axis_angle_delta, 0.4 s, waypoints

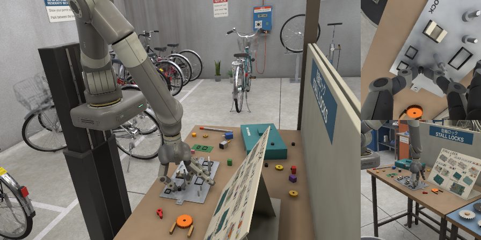R 436 -100 29, 2 -2 -100, 79 62 1, 10, tips 0 -18 175, 30 116 164, 0 16 178, -30 116 165. Base. Camera 857 -758 599, -47 80 -38, 88 47 -10

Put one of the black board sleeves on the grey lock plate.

position: 0.0 0.0 -0.2; rotation: 0.68 -0.61 -0.41 0.1; gripper: 1.0; thumb: 0.0 -0.1 0.0; index: 0.0 0.1 -0.1; middle: 0.0 0.0 0.0; ring: 0.0 0.1 0.0
base: 0.0 0.0 0.0
